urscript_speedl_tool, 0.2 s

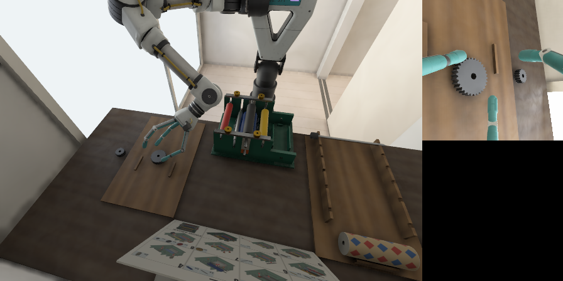R -231 578 435, -74 56 -37, -64 -42 65, 82, tips 0 -47 199, 41 24 200, -41 23 200. Base. Camera 644, -3 77 63, 100 4 0

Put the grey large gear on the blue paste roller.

speedl(in_tool([0.000, 0.000, 0.000, 0.00, 0.00, 0.00]), a=5)
rq_move(135)
set_thumb([0.000, 0.000, 0.000])
set_index([0.000, 0.000, 0.000])
set_middle([0.000, 0.000, 0.000])
set_base([0.000, 0.000, 0.00])
